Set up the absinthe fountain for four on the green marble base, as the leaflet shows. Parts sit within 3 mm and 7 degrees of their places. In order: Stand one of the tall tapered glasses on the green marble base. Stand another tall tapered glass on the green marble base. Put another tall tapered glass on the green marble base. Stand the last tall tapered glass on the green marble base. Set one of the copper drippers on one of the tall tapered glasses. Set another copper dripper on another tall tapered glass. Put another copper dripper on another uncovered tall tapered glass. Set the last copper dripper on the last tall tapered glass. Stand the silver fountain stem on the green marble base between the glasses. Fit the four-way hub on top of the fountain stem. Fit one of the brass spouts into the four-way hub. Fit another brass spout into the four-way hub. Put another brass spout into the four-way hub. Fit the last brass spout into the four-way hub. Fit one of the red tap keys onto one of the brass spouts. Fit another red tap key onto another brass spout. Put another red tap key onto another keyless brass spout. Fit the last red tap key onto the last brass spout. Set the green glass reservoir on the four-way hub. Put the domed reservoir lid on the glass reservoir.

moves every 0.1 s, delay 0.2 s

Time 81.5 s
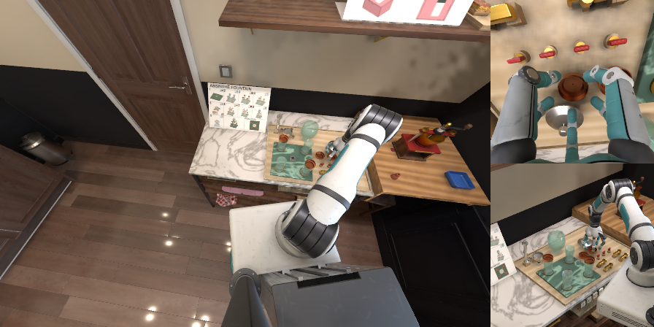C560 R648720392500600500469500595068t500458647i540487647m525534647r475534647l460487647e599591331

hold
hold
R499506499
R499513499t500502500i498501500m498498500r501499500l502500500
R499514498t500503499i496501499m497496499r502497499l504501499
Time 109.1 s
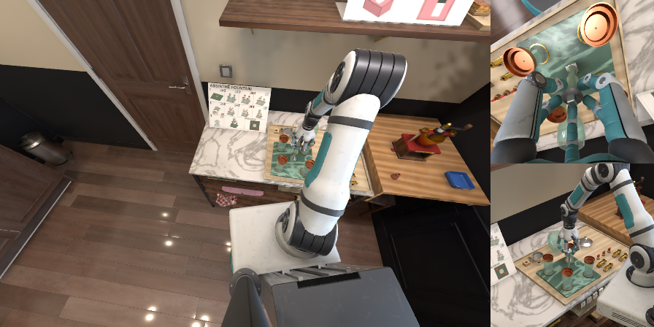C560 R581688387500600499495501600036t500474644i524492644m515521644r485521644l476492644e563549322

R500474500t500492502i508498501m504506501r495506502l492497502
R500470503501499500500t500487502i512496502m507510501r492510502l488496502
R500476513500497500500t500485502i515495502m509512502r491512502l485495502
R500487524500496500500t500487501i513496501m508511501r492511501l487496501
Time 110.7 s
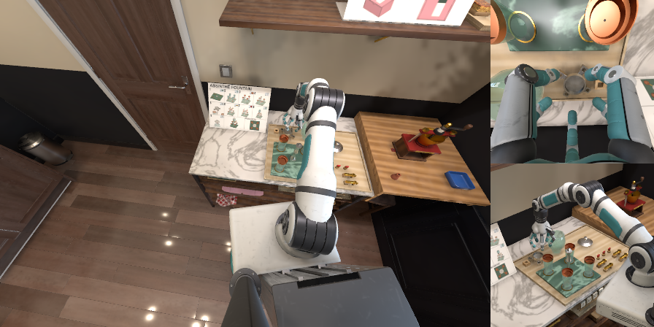C560 R582700436500600499456501590075t500455646i543486647m527537646r473537646l456486647e563589348

R500524505
R500515500
R500506499
R500501499501500500500
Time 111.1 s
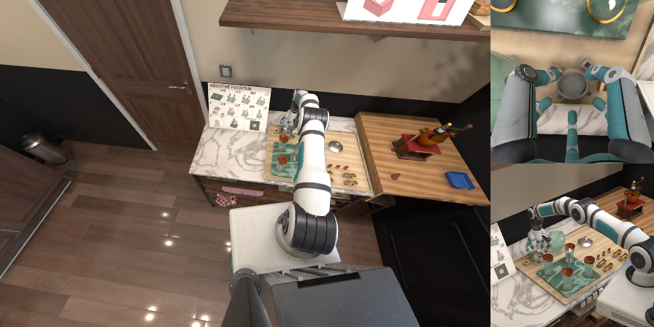C560 R581715443500600499449501586075t500455646i543486647m527537646r473537646l456486647e563610352

hold
hold
R500506499
R500513499t500501500i498501500m499499500r500499500l502501500
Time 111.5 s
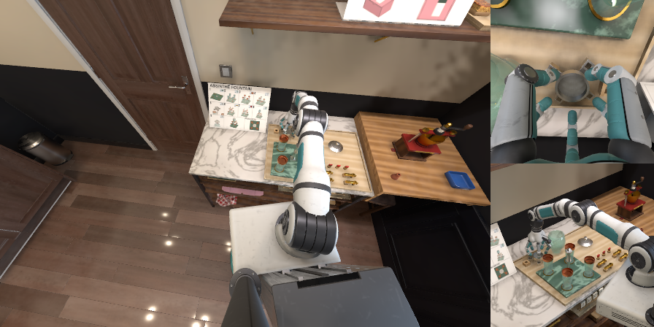C560 R581716443500600500449500586075t500455646i543486647m527537646r473537646l456486647e564610352

R500515498r501498500
R500510499t500507499i490503498m494492498r506492498l510503498
R500505499t500502500i499500500m499498500r501498500l502501500
Rt500504499i494502498m496495499r503495499l507502498
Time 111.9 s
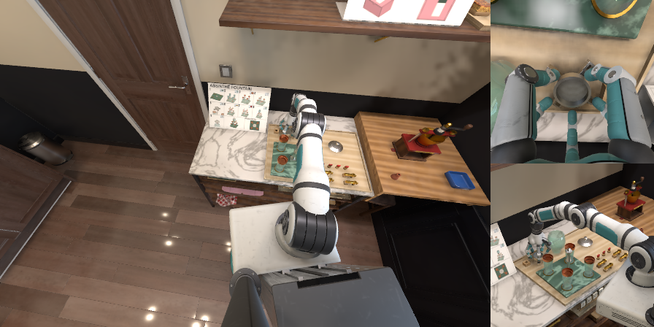C560 R581721443500600500449500586073t500455646i542487647m526536646r474536646l458486647e564615352

Rt500498501i503499501m502502501r498502501l497499501
Rt500501501i501500501m500500501r500500501l501500501
Rt500503501m498498501r502498501l499500501
Rt500505500
Rt500506500m497496500r503496500
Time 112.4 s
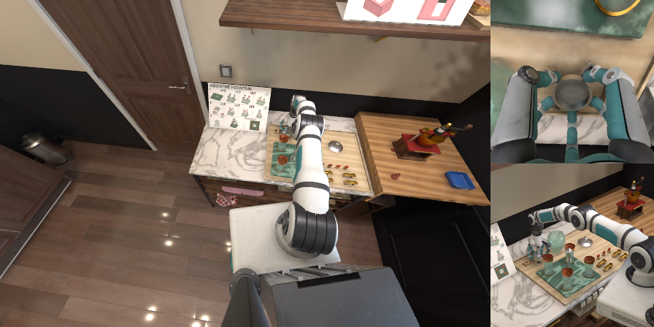C560 R581722443500600500449500586065t500459647i540487647m524533647r476533647l462488647e564616352

Rt500501500m500499500r501499500
Rt500507497i491503497m495492497r505493497l509503497
Rt500513495i482506494m489485494r510486494l518506494
Rt500519493i476508491m485479490r514480490l524507491
Ri478507491l522507491
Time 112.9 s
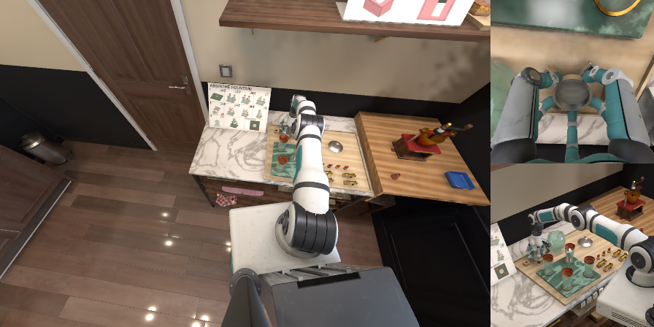C560 R581722443500600500449500586060t500462647i537488646m522531647r478530646l464489646e564616352

Ri479507492
Rl521506492
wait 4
R500498498
hold
hold
hold
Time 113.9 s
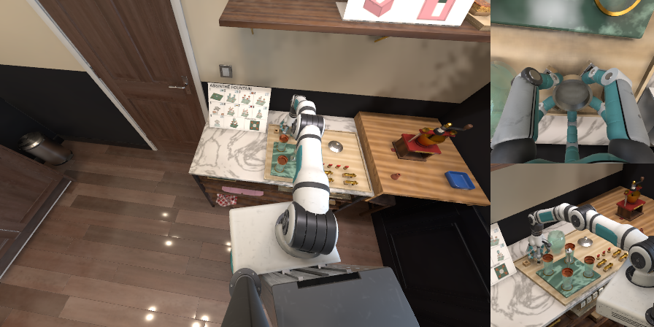C560 R581722443500600500449500586059t500462646i537488646m522531646r478530646l465489646e564616352

R500492498
R500484498
R500473498
R500464495500501500500
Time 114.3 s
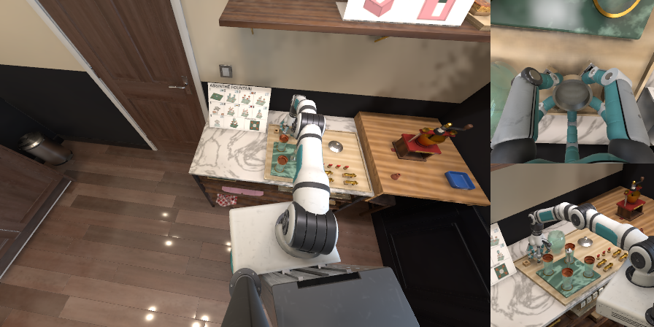C560 R581719443500600500449500586059t500462646i537488646m522531646r478530646l465489646e564613352

R500455489500503500500
R500451481500504500500r514482491l520507492
R500451472500504500500
R500455465499505500500
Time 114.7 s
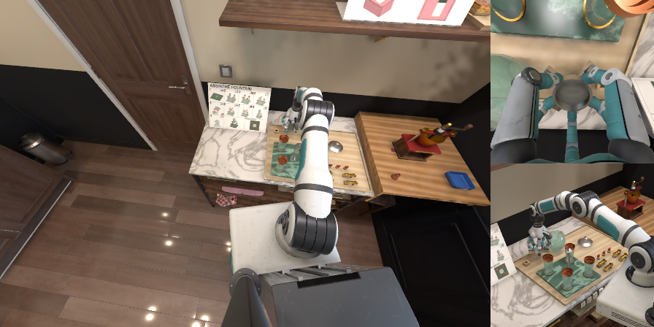C560 R581702438500600501452500588059t500462646i537488646m522531646r478530646l465489646e563592349

R500461460499505500500
R501466456500505500500
R501470453500505500500
R501472452499505500500
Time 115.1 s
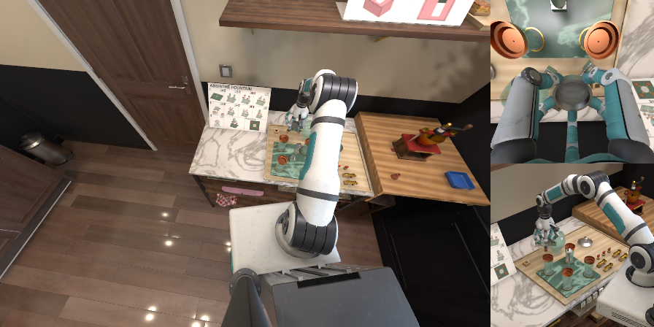C560 R581685422500600501459499591059t500462646i537488646m522531646r478530646l465489646e563567337

R500473451499505500500
R500474451499504500500
R501477454499503500500
R501482459499503501500
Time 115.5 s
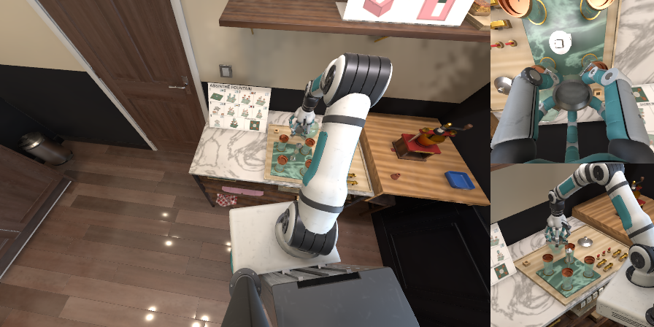C560 R581675404501600501465499594059t500462646i537488646m522531646r478530646l465489646e561553326

R501492468i480508493m487479490
R501501478500501500500
R500507489
R500509496
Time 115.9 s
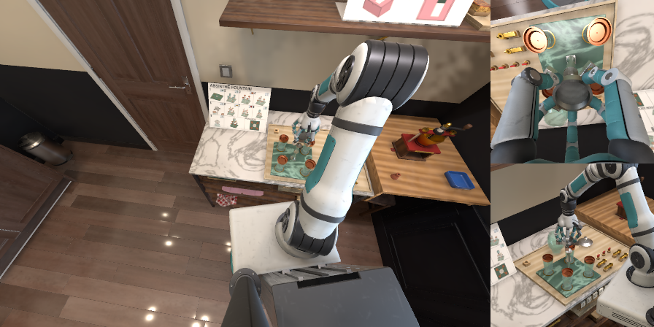C560 R581670388500600501468499595059t500462646i537488646m522531646r478530646l465489646e560542313

R500505499499500500500
hold
hold
hold
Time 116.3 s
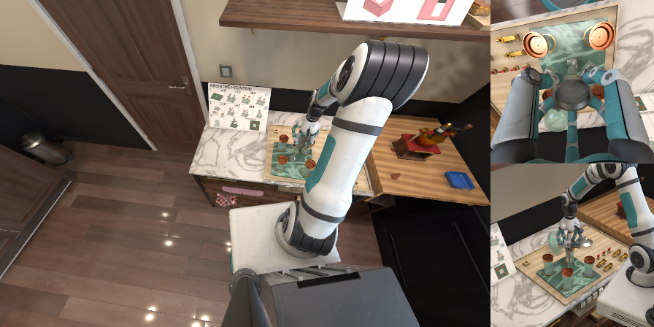C560 R581673387500600500468500595059t500462646i537488646m522531646r478530646l465489646e560543313

R501500499
R501502499500501500500
R501503499
R500503499
R500503499
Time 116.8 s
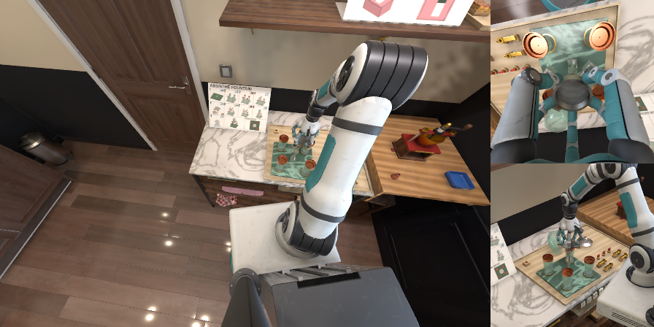C560 R582674387500600500469500595059t500462646i537488646m522531646r478530646l465489646e560543314

R500503499
R500503499
R500504499
R500504499
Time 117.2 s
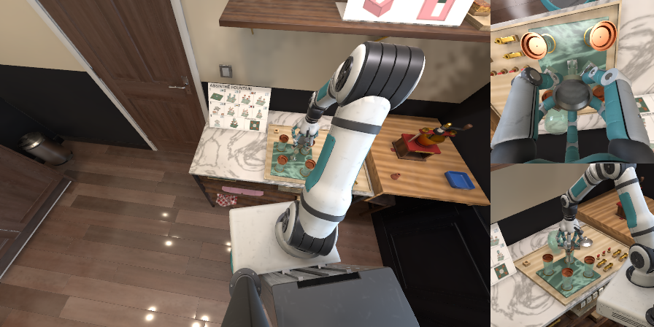C560 R582676387500600500469500595059t500462646i537488646m522531646r478530646l465489646e561544315

R500503499
R500503499
R500503499
Ri480509491m486479489
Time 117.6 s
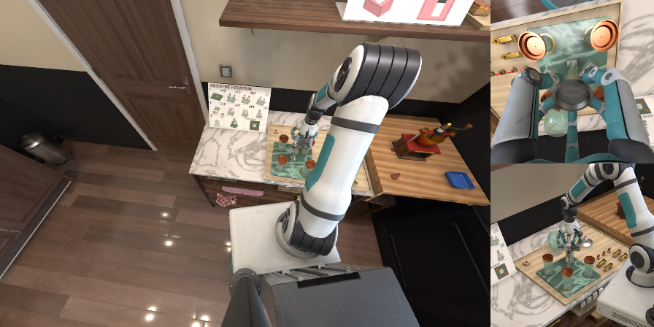C560 R581678387500600500469500595059t500462646i537488646m522531646r478530646l465489646e561545316

R501499499
hold
hold
R500499499
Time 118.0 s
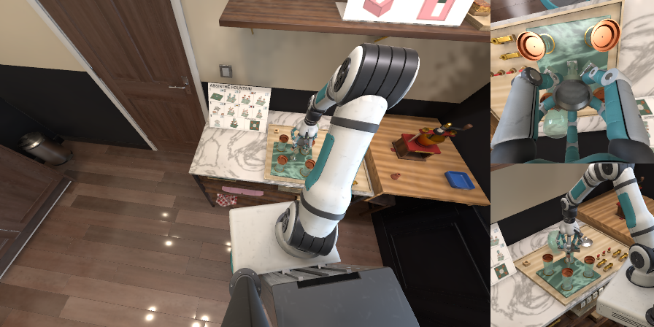C560 R582679387500600500469500595059t500463646i537489646m522531646r478530646l465489646e561545317

hold
hold
R500500499
hold
hold
R500499499
hold
hold
hold
Ri480508492m487479490r515482490
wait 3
Rt500512496i486506495m490485494r511487494l514505495
Rt500503499i496502499m497495499r503496499l504501499
Rt500499500i501500500m500501500r500501500l499500500
hold
Rt500499500m500501500r500501500
Ri501500500r499500500l499500500
Rt500497500i503499500m502502500r498502500l497499500
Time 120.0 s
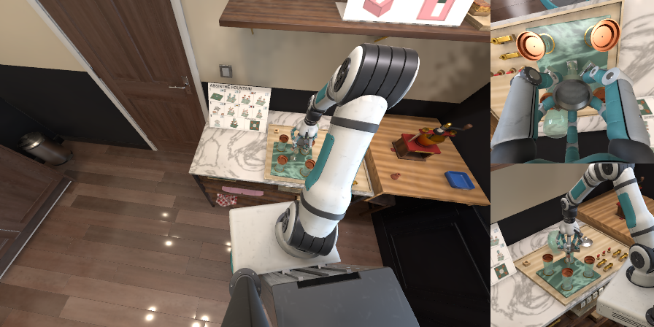C560 R581679387500600500469500595064t500460647i539488646m523533647r477532647l463489646e561545317

Rt500493500i506498500m504505500r496505500l493497500
Rt500494500m505505500r496505500
Ri503499500m503503500l496498500
hold
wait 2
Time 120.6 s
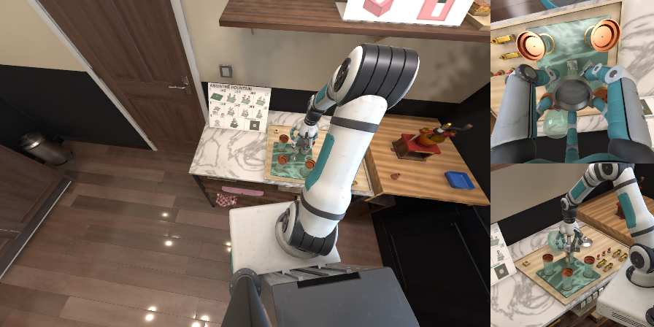C560 R581679387500600500469500595076t500454647i544486646m527538647r473537647l456486646e561545317

hold
R500495499
R501491499
R501485499
R500482498
R500485498
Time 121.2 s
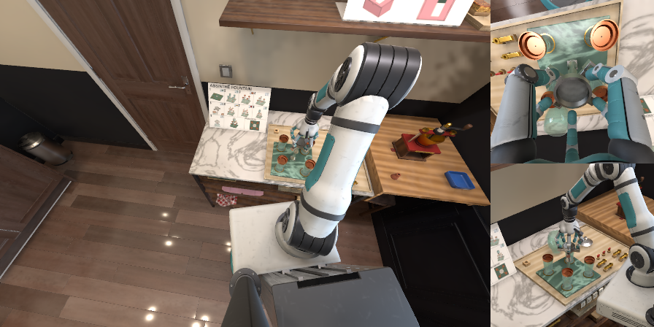C560 R582676387500600500469500595076t500454647i544486646m527538647r473537647l456486646e561544315

R500490499
hold
hold
hold
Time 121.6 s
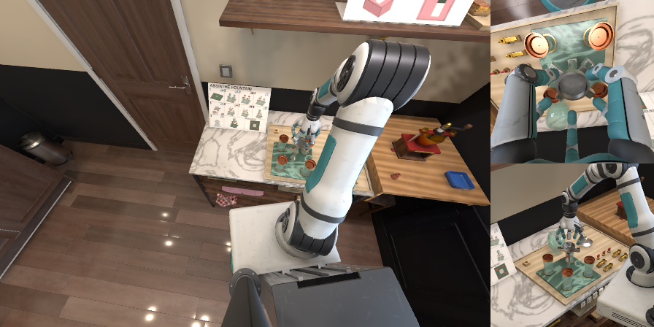C560 R582671387500600500469500595076t500454647i544486646m527538647r473537647l456486646e560542313

Rt500498501i503498501m501501501r499502501l496499501
Rt500488503i517494503m507510503r493510503l482494503
Rt500472503i544485498m516522503r486519503l457486499
Rt500465500i558481487m522531499r479530500l443481488
Rt500471497i552483481m517524497r480527497l449483481
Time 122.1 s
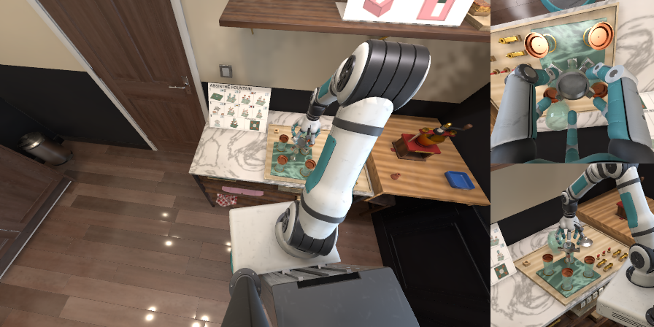C560 R582671387500600500469500595089t500447649i553483649m531542649r469542649l447483649e560542313

Rt500481496i524492488m512517496
Rt500491498i512496491l486495489
Rt500495499i507498494r498503499l493498494
hold
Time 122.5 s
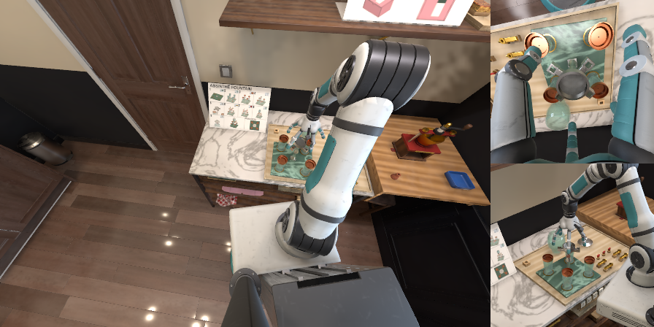C560 R582672387500600500469500595158t500413647i606465635m551570647r448571647l392465633e560542313

hold
R502497498t500507500m498497500r502497500
R504495497500501501500t500511500m496494500r504494500
R508495493t500512500m494492500r506492500
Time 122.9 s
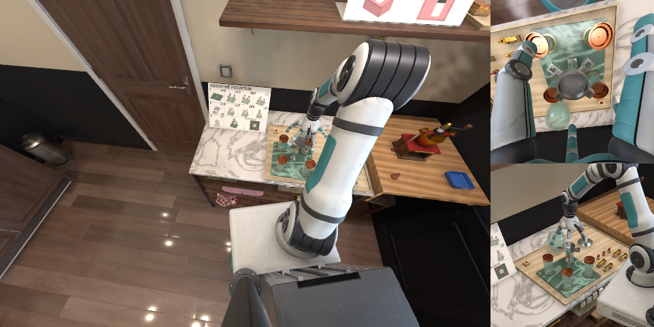C560 R582672387500600500469500595158t500409646i613464629m553573647r447573647l387463629e560542313

R512496489500502500500t500510500m494491500r506491500
R517499484500503500500t500507500m494491500r507491500
R521501481500503500500t500506500m494491500r507491500
R523503480500504500500t500505500m493491500r507491500
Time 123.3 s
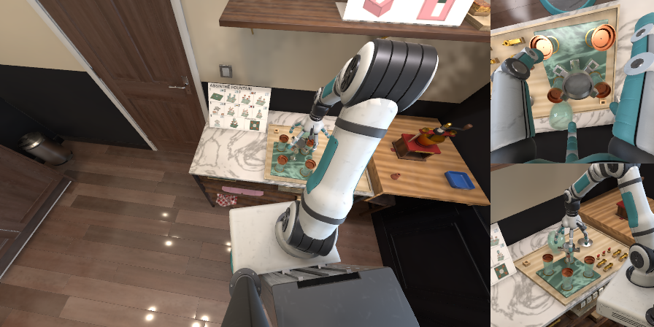C560 R586670383500600500472500596139t500424647i613463629m546563647r454563647l387463629e562541310

R524504480500504500500t500505500m493491500r507491500
R524504480500505499500t500506500m493491500r507491500
R524504480500505499500t500507500m493491500r507491500
R524506479500505500500t500508500m493491500r507491500
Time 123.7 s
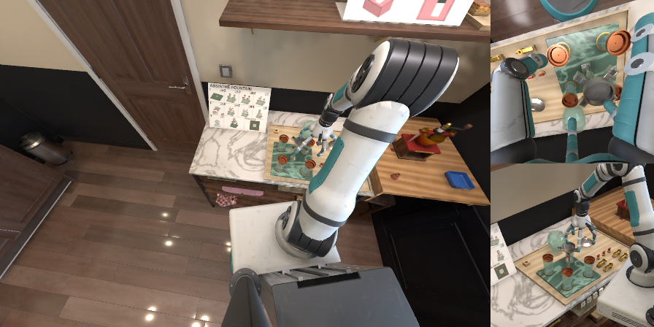C560 R594671376499600500476500597119t500430647i613463629m539554647r461554647l387463629e565540308

R524506479500506500500t500508500m493490500r507490500
R524507480500506499500t500508500m493490500r507490500
R523509480500506499500t500508500m493490500r507490500
R522511480500506500500t500509500m493490500r507490500
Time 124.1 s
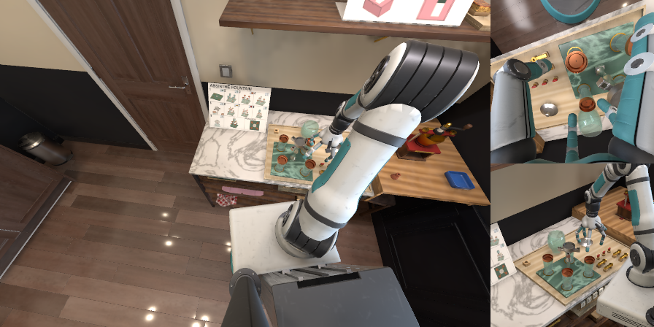C560 R605674368499600500484500599096t500438647i613463629m531544647r469543647l387463629e569540305

R521512481500506500500t500510500m493490500r507490500
R520515482500506500500t500511500m493490500r507490500
R519519484500506500500t500511500m493490500r507490500
R516522486500505499500t500511500m493490500r507490500
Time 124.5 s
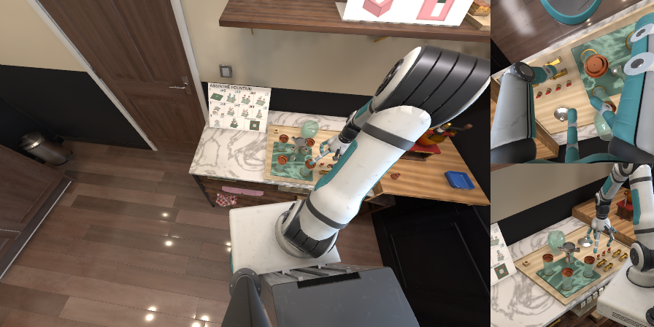C560 R615680359499600500495500600067t500451647i613463629m522531647r478531647l387463629e576542304

R514524488500505499500t500511500m493490500r507490500
R510526490500505500500t500511500m496495500r504495500
R508528492500505500500t500512499m497495499r503496499
R505529495500505499500t500512499
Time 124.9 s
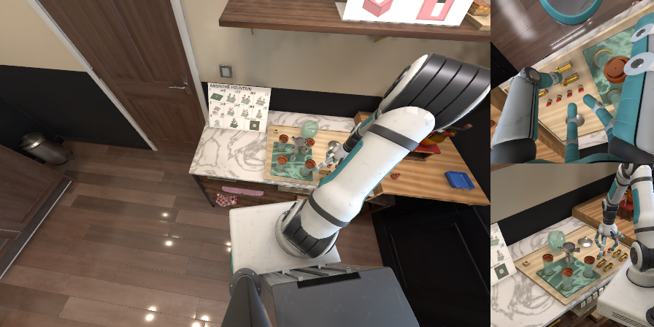C560 R622690353500600500503500600040t500464647i613463629m514520647r486520647l387463629e583547307

R502530497500505499500t500504500r501498499
R500529498500504500500t500503499i498501502m496495498r503495498l502501502
R499527499500504500500t500500501i500499500m499500500r500499500l500500501
R500523499t500504500i500499500
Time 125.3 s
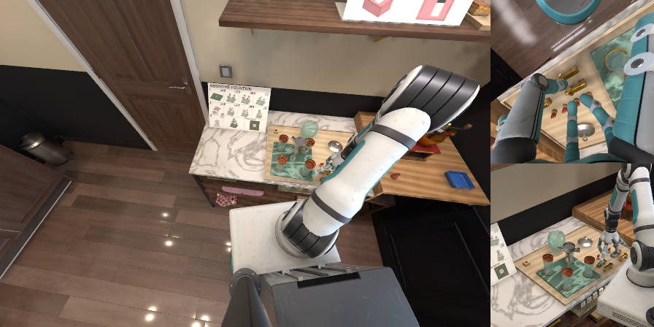C560 R624702352500600500509500600029t500475646i613463629m513517647r488517647l387463629e588553312

R499519499500502499500i501500499
R499515499t500504498i499501500m499498499r502498499l501500501
R499512499t500508496i497502503m496494497r505494497l503501503
R500508499501500500500t500501500i501500499m500499500r501500500l499500499
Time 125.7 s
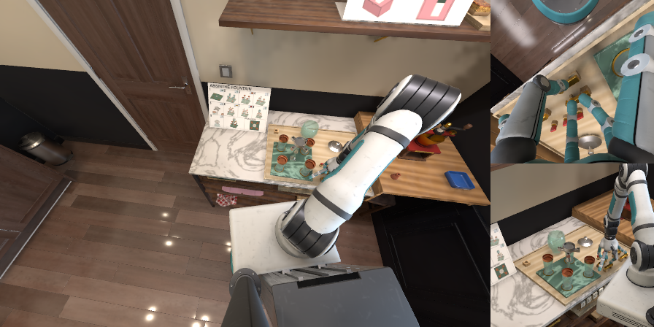C560 R624712351500600500514500599025t500478646i613463629m511516646r488516646l387464629e592560316

R499504499t500503499i502499498m499498499r501498499l501500500
R499501499t500497503i504499496m503504502r497504502l498499498
Ri504499496l497499497
Rl496499496
